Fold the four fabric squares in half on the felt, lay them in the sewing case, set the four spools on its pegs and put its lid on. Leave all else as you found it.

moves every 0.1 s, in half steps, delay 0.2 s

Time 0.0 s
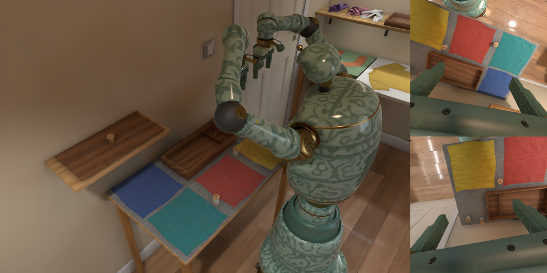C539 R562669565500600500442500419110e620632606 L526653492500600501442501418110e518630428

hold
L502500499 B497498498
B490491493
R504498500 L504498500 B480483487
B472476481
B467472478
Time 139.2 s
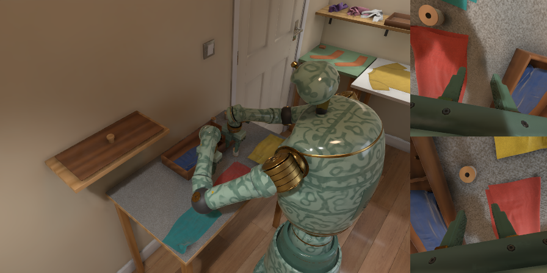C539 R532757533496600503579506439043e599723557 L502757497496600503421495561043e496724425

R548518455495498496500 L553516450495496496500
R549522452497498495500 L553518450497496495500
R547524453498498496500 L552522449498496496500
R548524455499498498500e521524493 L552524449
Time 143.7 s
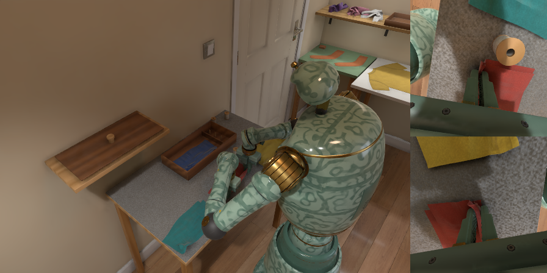C539 R548777517500600500580500440005e611736551 L520777479500600500418500558004e506734409

hold
R502500499
R500494500 L498492501
R499478503500502500500 L496476505501502502500
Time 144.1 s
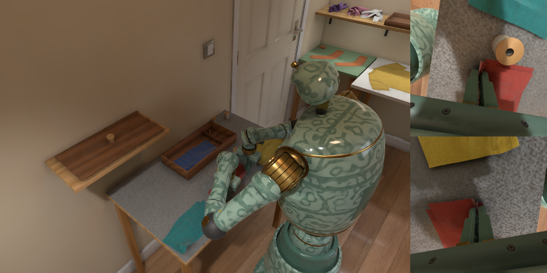C539 R548777517500600500580500440003e611737550 L520777479500600500418500558004e506734409

R497464504501504502504 L490462510501504502500e483486514
R495458507502504504500 L487458514501506502500
R494458510 L486458517501506502500
R492458511503504501500 L486458519504504503500
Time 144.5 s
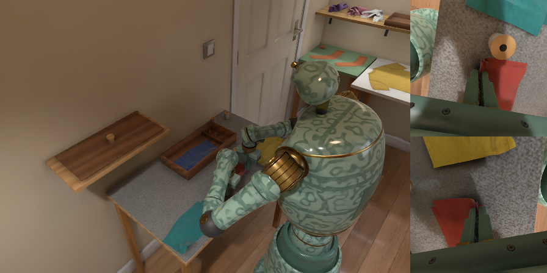C539 R548772518499600501579501438003e609733554 L518771480499600501419499559004e502731412

R491458512504504503500 L484456520504504503500
R488456516502504504500e485472518 L480456522502504504500
R486454519503502505500e485470518 L477456524503504505500
R482454521505502504500 L474454528506504506500
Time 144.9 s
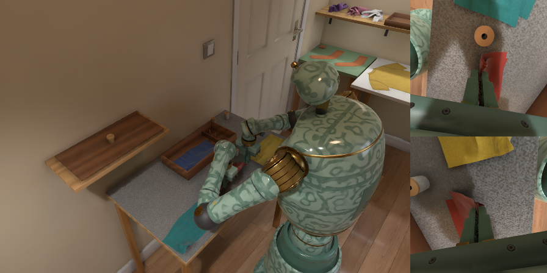C539 R546763521497600503577504437003e605727559 L515762485497600503421496562004e497725417

R479452523506502506500e479450528 L474452531506504506500
R475452530506504506500e483450528 L471454534506504506500
R473452533507504508500 L467454536507504508500
R469450535507504508500 L464452538508504510500
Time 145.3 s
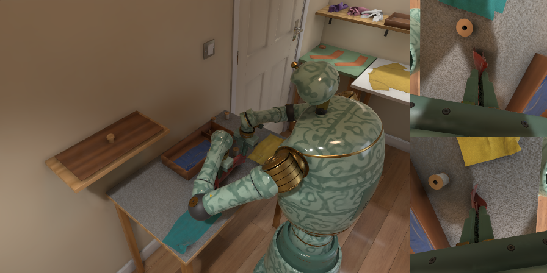C539 R541753526493600506576510436003e601717564 L509752491493600506424491564004e493719422

R467448539508502510500 L461450542508504510500e483464528
R466448542508502510500 L461450545509504509500
R471458534507502508500 L467458536508502507500
R485478518 L482478517
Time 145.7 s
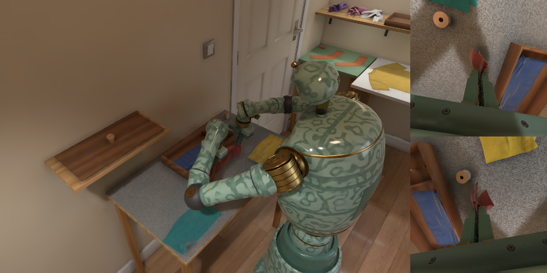C539 R534743534487598511573517434003e598710566 L501742499487599511426483565004e490712428

hold
R502500499501500502500 L502500499501500502500
hold
hold
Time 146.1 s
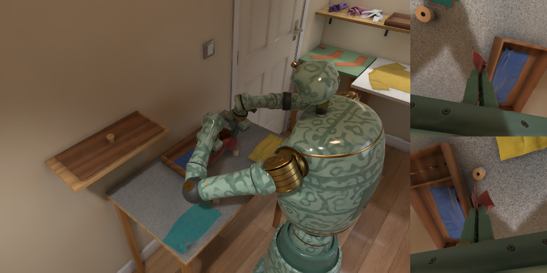C539 R531739537485598514573521434003e597708567 L497738503485598514427480565004e489711430

hold
hold
hold
hold
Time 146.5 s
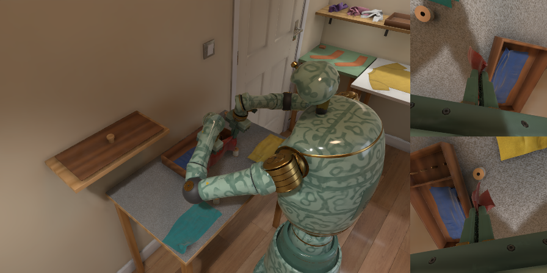C539 R531739537484598514572521434003e598708567 L498738503485598514427479565004e489711430

hold
hold
hold
hold
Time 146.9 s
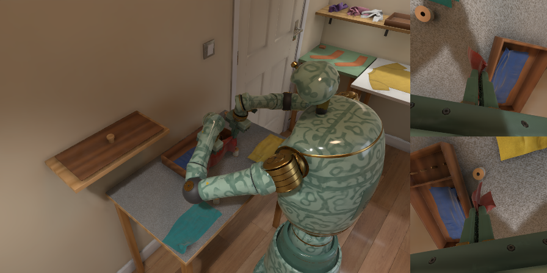C539 R531739537484598514572521434003e598708567 L498738503485598514427479565004e489711430

hold
hold
hold
hold
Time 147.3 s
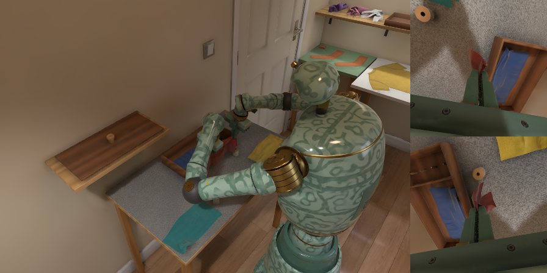C539 R531739537484598514572521434003e598708567 L498738503485598514427479565004e489711430

hold
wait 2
R477498524505500504500 L476500522503500505500
R451498548510500510500e488524479 L450500546509500511500
R441500558511500512500e485530474 L441502558511500512500
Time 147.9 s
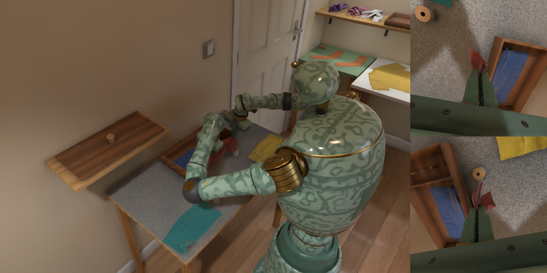C539 R530739539483597515572523435003e597709566 L496738504483597515427478565004e490712431

R442500557511500512500e485526474 L444500556511500512500
R445498553512500514500 L447498552511500512500
R448498551511500512500 L447498552511500512500
R450498550510500510500 L447500550511500512500
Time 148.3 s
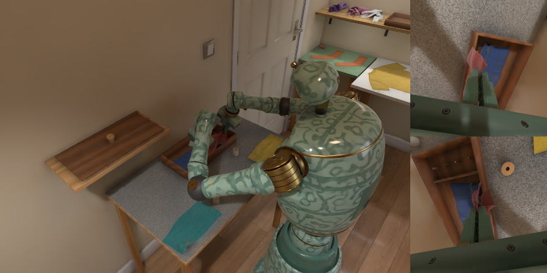C539 R517739551476594522570533436003e594714561 L483738516476595521430468563004e494717438

R450498550510500510500 L451500548510500510500
R450500550509500511500 L451502548509500509500
R450502550508500510500 L450504550508500510500
R449504553508500510500 L448506551508500510500
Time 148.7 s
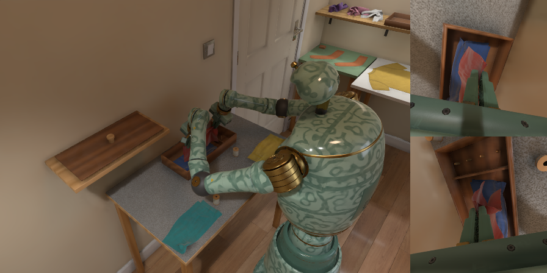C539 R506739561470591527567541438003e590712559 L472739526470591527432460561004e497717445

R449506553509500509500 L448508551508500510500
R454510548508500507500 L453510547507500508500
R460512543507500508500 L459514541506500506500
R470512533 L469514531506500506500
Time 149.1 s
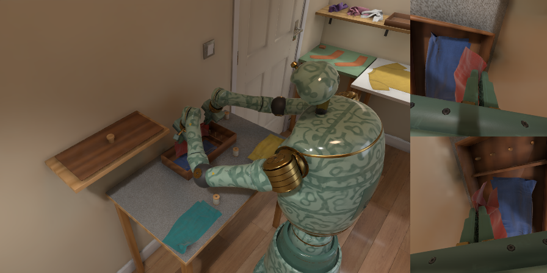C539 R496742572466588532565547440003e585708556 L462741537465589531434454559004e498713452

R479512523505500504500 L479514521505500504500
R488514511 L490514510
R496516505501500502500 L495516503
R501518502 L498518501
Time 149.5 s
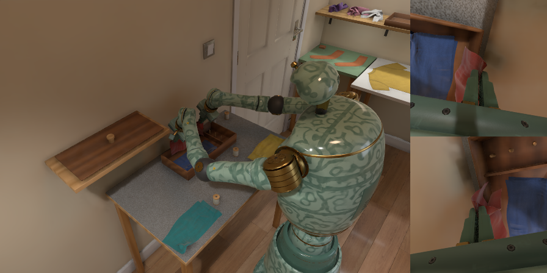C539 R491745577463587534564550442003e583706554 L457745542463587533435451558004e499711456

R503520501499500498500 L500518500500500500500
R502520499 L502520499499500498500
R501520497499500498500 L501522497
R503522496499500498500 L503522496497500499500
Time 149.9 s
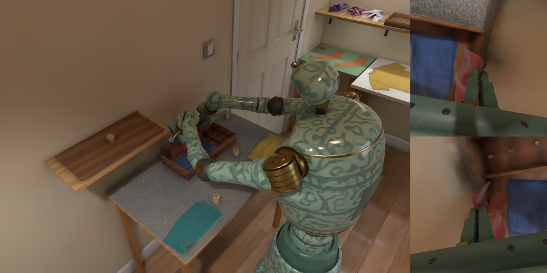C539 R491750577464587533564549441003e582707554 L456749542464587533435451558004e500712456

R505524493496500497500 L507522492496500497500
R510526485496500497500 L510524485498500496500
R513528479496500497500 L513528479498500496500
R517528477497500495500 L516528475495500496500
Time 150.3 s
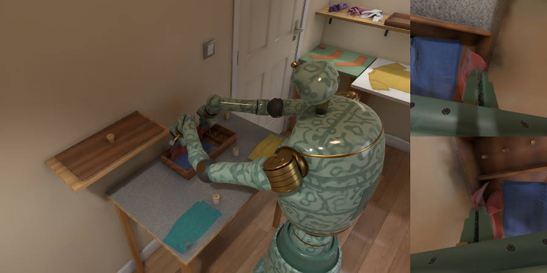C539 R492755575465588531565547440003e583709552 L458754541465588531434453559004e501714455

R518526474495500496500 L519528473494500494500
R518526474495500496500 L519524473494500494500
R519524476494500494500 L518524474495500496500
R520524478494500494500 L517522477495500496500
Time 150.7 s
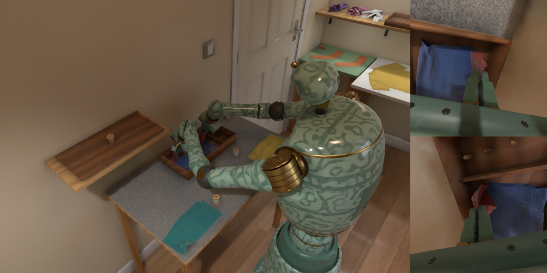C539 R495761570468590529567543439003e585713552 L461761535469591528433458561004e501719451

R518522479494500494500 L518522479494500494500
R519520480494500494500 L518518479494500494500
R519518480494500494500 L519518480494500494500
R518518479494500494500 L518518479494500494500
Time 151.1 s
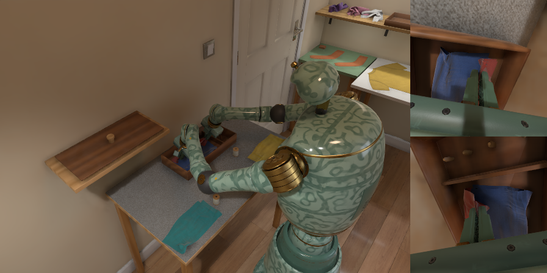C539 R499766566472593525569537438003e587716551 L465765531472593525431463562004e502722448

R518518479494500494500 L518518479494500494500
R519516480494500494500 L521516479494500494500
R520514482494500494500 L519514480494500494500
R514510488 L512508489495500496500
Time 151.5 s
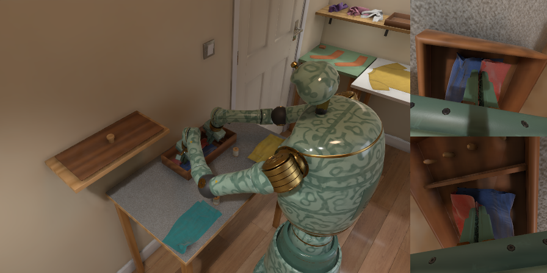C539 R503770561476595521570532436003e588719551 L469769527477595521429468563004e502724445

R504502495499500498500 L504502495
hold
hold
R506500494 L506498494
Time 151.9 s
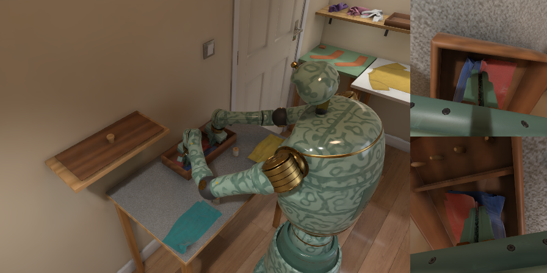C539 R504771560478596520571529436003e589720550 L470771525479596519429471564004e503725445

R511500491500500500510 L511498491500500500510
R510498492500500500505 L510498492500500500504
R504498495500500500505 L504498495500500500505
R501498497499500498500 L501498497
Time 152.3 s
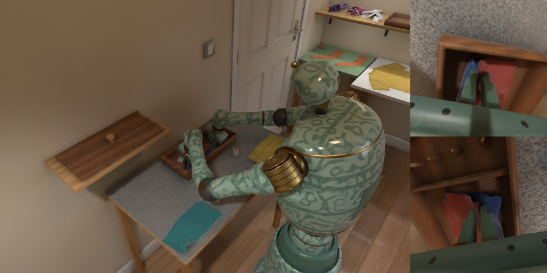C539 R506771559478596520571530436006e590721551 L472770524478596519429471564013e503726443

R502496499499500498507 L502496499499500498507
R503494496499500498500 L502494499
R503492496497500499503 L504492498497500499503
R504486495496500497500 L504484495496500497500
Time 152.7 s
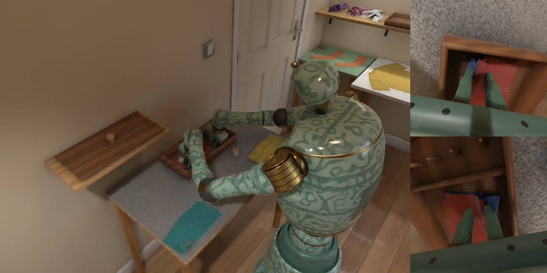C539 R506771558479596519571528435021e590721551 L472770524479596519429472564020e502725443

R508476493494500494503 L508476493494500494503
R510468490493500492500 L510468490493500492500
R514462488493500492507 L512462489493500492507
R516460487494500494500e499486510 L511460487494500494500
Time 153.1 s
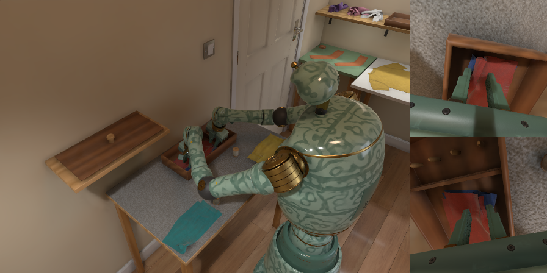C539 R507766557482597515572523435027e589719551 L474766522483597515428477565026e501724444

R515462485495500496507e500486512 L513462486495500496507
R516464484498500496500 L516462484496500497500
R517466486498500496500 L517464486496500497500
R511476491 L511476491
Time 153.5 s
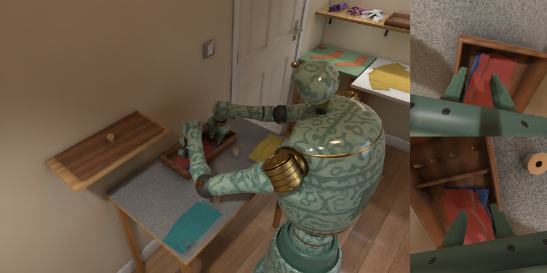C539 R511758554486598513573519434041e589717553 L476757519486598512427481566040e499721444

R504490495
hold
hold
R482512517502500504495 L484512516504500503495
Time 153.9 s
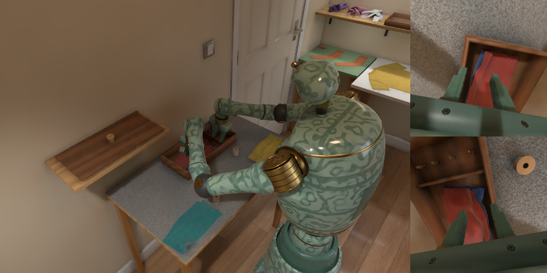C539 R512755553487598512573518434041e589717554 L478755518487599511427483566040e499720444

R464524534506500506500 L466524533508500507500
R460530538508500507495 L461532537507500508495
R466530533507500508500 L467532532506500506495
R473532526506500506495 L475534525505500504495
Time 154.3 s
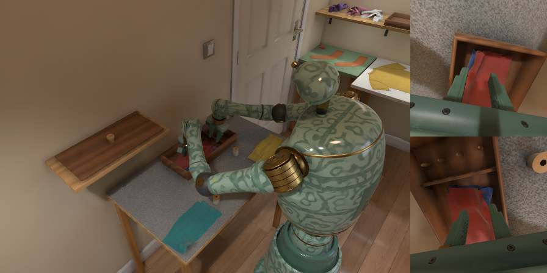C539 R506760558484598515572522434031e587715552 L472759524484598514427478565032e500720447

R479536523 L477538520505500504495
R482538517504500503495 L482538517502500504495
R488536511502500504500 L488536511502500504495
R496532505501500502495 L496530505501500502495
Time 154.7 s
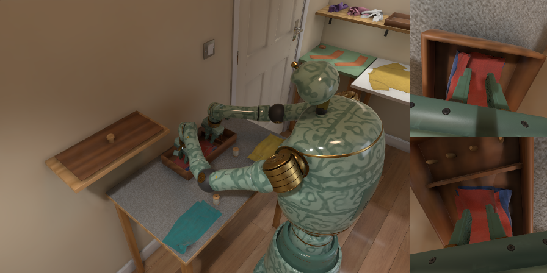C539 R501768563482597517572525435021e583714549 L467767528482597516428475565022e502720451

R501528502 L502528499500500500495
R504522498500500500495 L505522497499500498495
R506516494497500499500 L506516494499500498495
R510508492496500497497 L510506492498502496497
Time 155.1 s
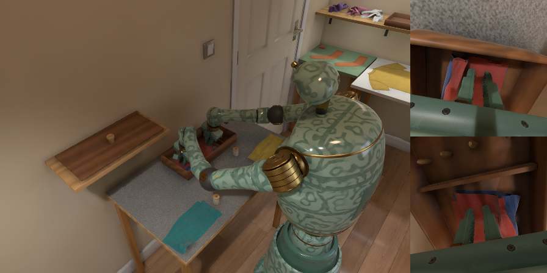C539 R500774563481597517572525435011e583715547 L466773529482597516428475565012e504721452

R512502489495500496500 L512502489495500496497
R516498484494500494497 L516500484495500496500
R520498482494500494500 L522498481494500494497
R522500478493500492500 L521498477493500492500
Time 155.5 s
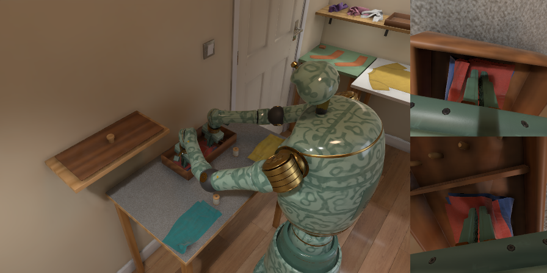C539 R503775561484598514572521434000e583716547 L469774527484598514427479565004e504722451

R524502478493500492500 L524500478493500492500
R522500478493500492500 L522500478493500492500
R521498479493500492500 L522498481492500493500
R516500484494500494500 L516498484494500494500
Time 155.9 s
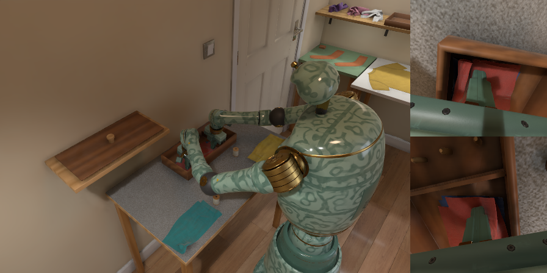C539 R508775557489599509573514433000e586718548 L474774522490599509426486566000e504724448

R512500489494500494500 L512498489494500494500
R508490493 L506490494
R503478496496500497500 L504480498498500496500
R502468499 L500468500499500498500
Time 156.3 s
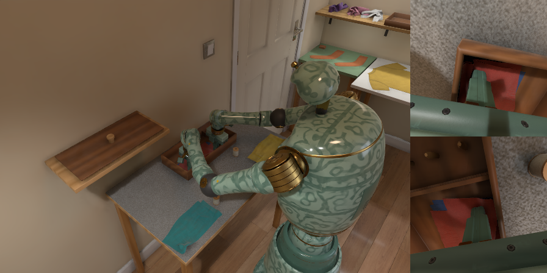C539 R510775554494600506574509433000e586719548 L476774520494600505426492567000e504724448

R501460497499500498516 L500460500499500498516
R504454495502500499500 L503454496500500500500
R506448494504500503516 L506448494502500504524
R510440492506500506500 L510440492506500506500
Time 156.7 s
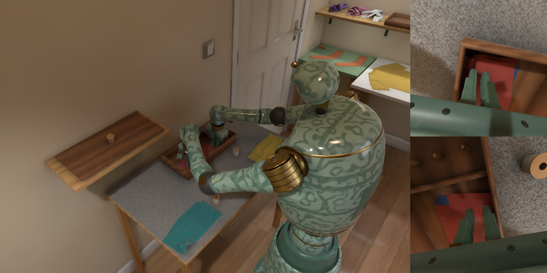C539 R511767554494600505574508433016e586717549 L477766519495600505426493567016e502722448

R512438489507500508500 L510438490507500508500
R510460492 L508460493506500506500
R504486498501500502500 L503486496
L500500500
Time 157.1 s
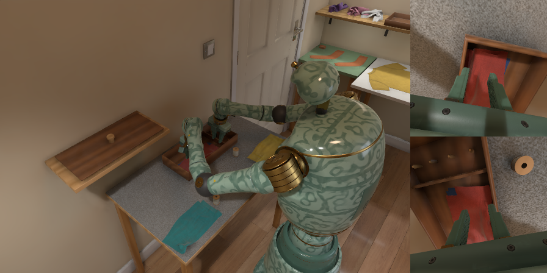C539 R513755552489599509573514433032e588717552 L478755518490599510426486566032e499720444

hold
hold
hold
B501500500
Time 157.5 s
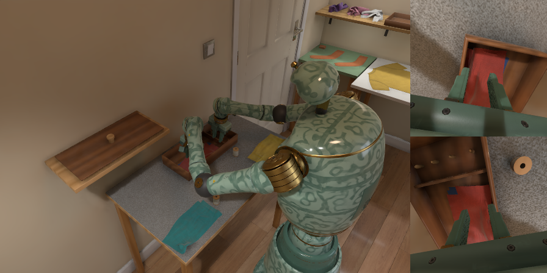C539 R512755553489599509573514433032e588717553 L478755518490599510426486566032e499720444

B505497500
B510494500
B514491500
B517489500
B518488500
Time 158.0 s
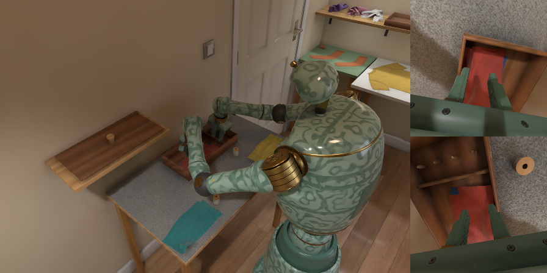C539 R511755556489599509573514433032e587717557 L477755521490599510426486566032e498720449

B518488500
B516489500
B513492500
B508495500
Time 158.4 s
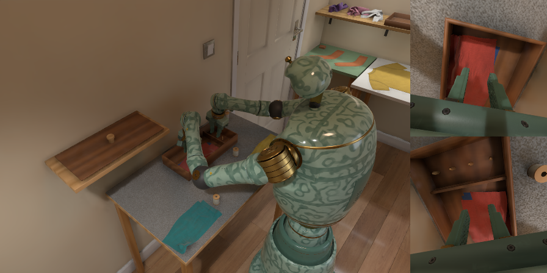C539 R509755564489599509573514433032e585717563 L475755529490599509426486566032e496720455

hold
hold
hold
hold
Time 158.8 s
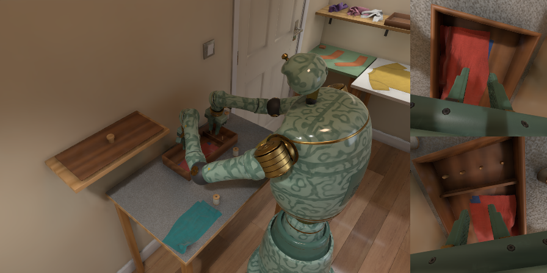C539 R508755568489599509573514433032e584717568 L474755533490599509426486566032e495720460

R499502498500500500504
R491514496496500497500
R482528492493500492507
R476534490492500490500
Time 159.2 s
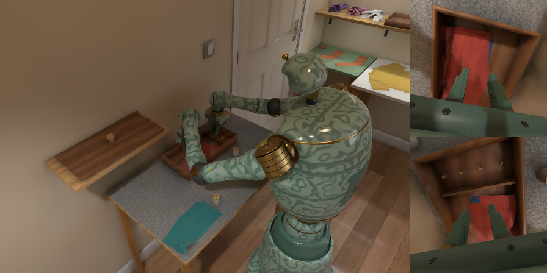C539 R508756568490599509573514433037e583717567 L474755533490599509426486566032e495720460

R475536488491500491505
R476534490492502493500
R479532491493502492500
R487520493
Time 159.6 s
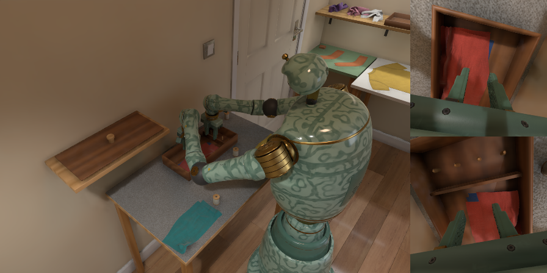C539 R503764565497600502574504433046e576713560 L474755533490599509426486566032e495720460

hold
hold
hold
hold
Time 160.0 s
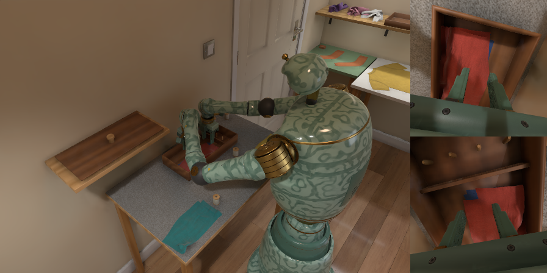C539 R500767564500600500573500432046e573710557 L474755533490599509426486566032e495720460

hold
R495508496 L503498489
R491516491 L505498477
R488520491 L507500471
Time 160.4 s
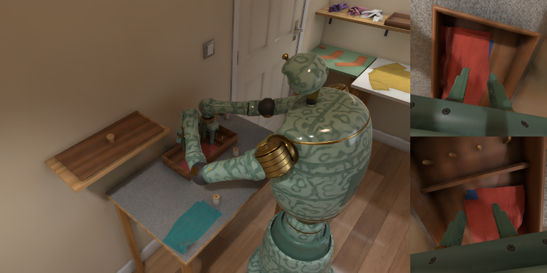C539 R500768564500600500573500432046e572710557 L474755532490599509426486566032e495721459

R488520491 L508500473
R489520492 L508500473
R491518491 L506500474
R493510495 L504500482
